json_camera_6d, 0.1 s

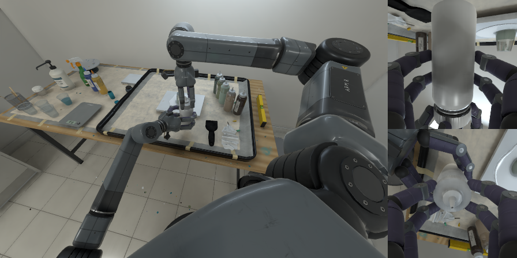R -37 -133 650, 0 65 76, -15 -75 64, 50, tips 23 -34 175, 22 34 175, -22 32 175, -22 -32 175. L -37 -78 714, 56 -35 75, -81 -45 39, 64, tips 22 42 175, 22 -41 175, -22 -39 175, -22 41 175. Camera 1403, 0 -65 -76
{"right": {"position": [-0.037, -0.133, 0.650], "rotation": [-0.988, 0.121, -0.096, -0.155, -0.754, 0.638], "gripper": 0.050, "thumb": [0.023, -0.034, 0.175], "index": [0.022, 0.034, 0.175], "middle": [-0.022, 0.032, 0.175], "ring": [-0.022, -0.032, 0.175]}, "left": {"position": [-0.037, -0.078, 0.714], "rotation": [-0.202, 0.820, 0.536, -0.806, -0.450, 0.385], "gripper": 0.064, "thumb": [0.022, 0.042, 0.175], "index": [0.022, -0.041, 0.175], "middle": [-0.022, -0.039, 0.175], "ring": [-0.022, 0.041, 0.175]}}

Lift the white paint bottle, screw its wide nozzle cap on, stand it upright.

{"right": {"position": [-0.038, -0.131, 0.649], "rotation": [-1.000, 0.009, -0.013, -0.016, -0.764, 0.646], "gripper": 0.035, "thumb": [0.022, -0.014, 0.169], "index": [0.024, 0.002, 0.164], "middle": [-0.020, 0.004, 0.166], "ring": [-0.020, -0.003, 0.165]}, "left": {"position": [-0.036, -0.079, 0.711], "rotation": [-0.204, 0.818, 0.538, -0.806, -0.453, 0.382], "gripper": 0.049, "thumb": [0.022, 0.022, 0.171], "index": [0.022, -0.011, 0.167], "middle": [-0.022, -0.010, 0.167], "ring": [-0.022, 0.010, 0.167]}}
